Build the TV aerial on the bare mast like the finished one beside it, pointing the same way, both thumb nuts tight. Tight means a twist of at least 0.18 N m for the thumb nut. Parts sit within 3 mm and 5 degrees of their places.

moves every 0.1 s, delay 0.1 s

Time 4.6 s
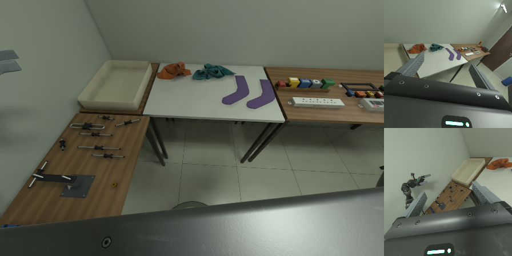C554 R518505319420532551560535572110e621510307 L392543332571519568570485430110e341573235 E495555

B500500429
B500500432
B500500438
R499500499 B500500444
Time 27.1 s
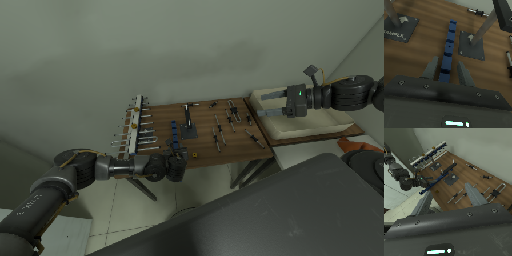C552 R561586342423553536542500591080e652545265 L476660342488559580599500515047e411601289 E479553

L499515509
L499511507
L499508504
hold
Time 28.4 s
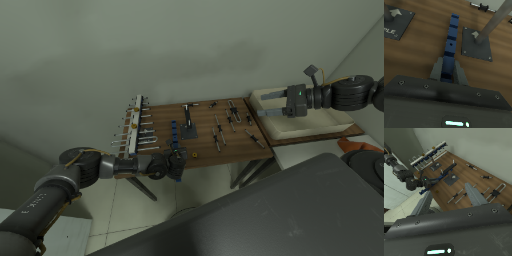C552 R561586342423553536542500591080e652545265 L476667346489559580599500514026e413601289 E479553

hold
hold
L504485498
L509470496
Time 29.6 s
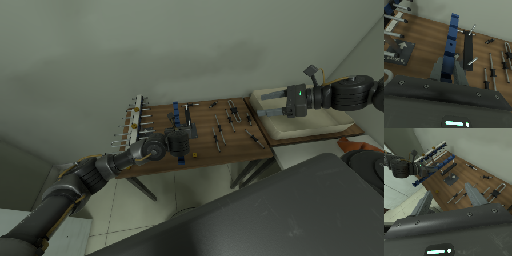C552 R561586342423553536542500591080e652545265 L482631355489560579599500514026e417609284 E479553

L523474538501500500500
L523485536502500500500
L517500527
L511510517e510490507
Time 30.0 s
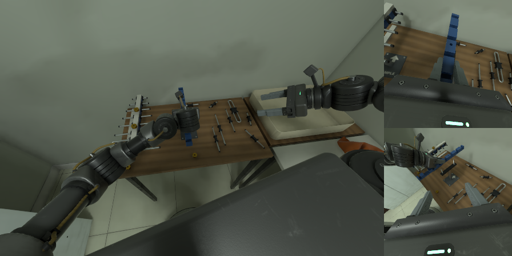C552 R560586342423553536542500591080e652545265 L490620370488560579599500514026e430603291 E479553

L505511508e503498502
hold
hold
hold
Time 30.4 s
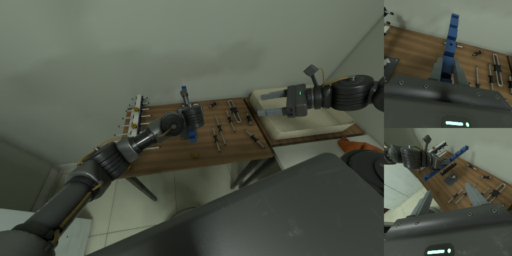C552 R561586342423553536542500591080e652545265 L493623375489559580599500514026e433600293 E479553

hold
L500500500501500500500
hold
L499502499
L499504499500500499500
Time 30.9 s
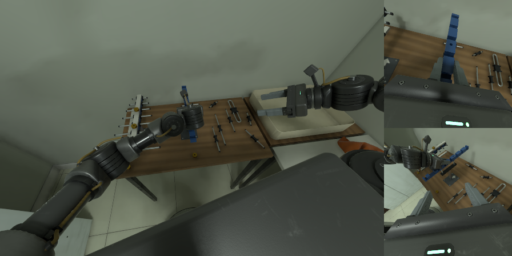C552 R561586342423553536542500591080e652545265 L493623375489559580599500514026e432600293 E479553

L500505499
L500505500
L500506500
L499506500
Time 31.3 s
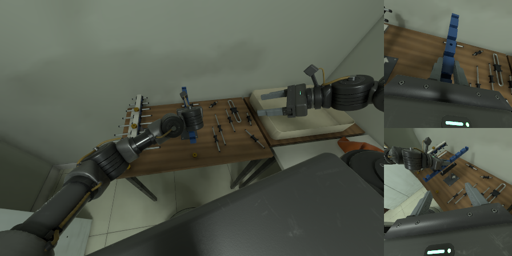C552 R561586342423553536542500591080e652545265 L493625375489559580599499514026e432600293 E479553

L500506499
L500505499
L500505500
L499506500
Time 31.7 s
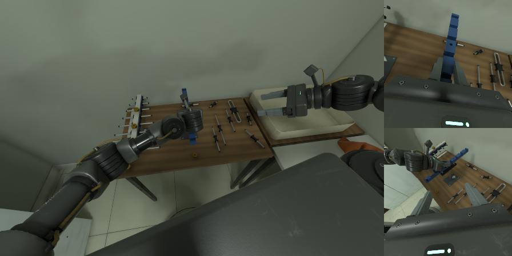C552 R561586342423553536542500591080e652545265 L493628375489559580599499514026e432600293 E479553

L500506500
L500506500
L500505500
L500505499
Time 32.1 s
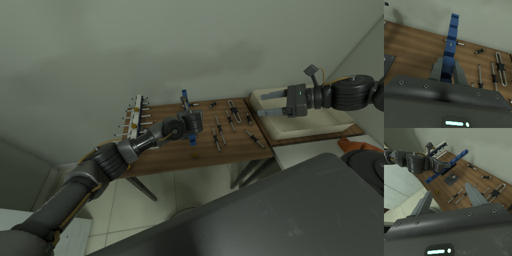C552 R561586342423553536542500591080e652545265 L493630375489559580599499514026e432600293 E479553

L500505499
L500506500
L500506500
L500506500
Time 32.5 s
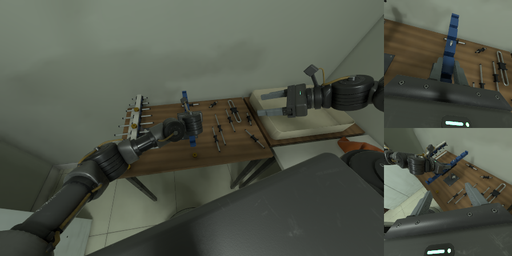C552 R561586342423553536542500591080e652545265 L493633375489559580599499514026e432600293 E479553

L500504499
hold
hold
L500500500
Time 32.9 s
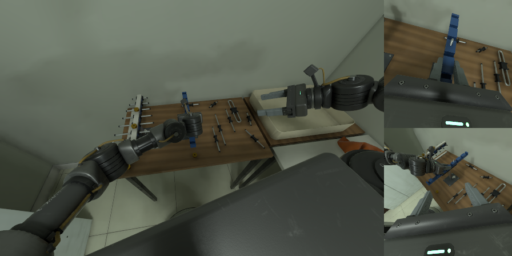C552 R561586342423553536542500591080e652545265 L493634375489559580599499514026e432600293 E479553

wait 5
L499500500500500500513
hold
hold
hold
hold
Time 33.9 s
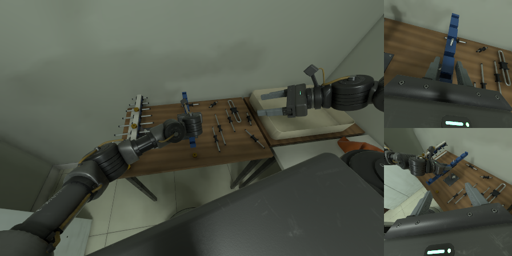C552 R561586342423553536542500591080e652545265 L493634375489559580599499514039e431600293 E479553

hold
R492504512500504500500 L499487498501502500500
R484508526500508500529 L498474495501505500540
R476514538500510500500 L492463493503508500540
R472520543500511500500 L485459491505512500538
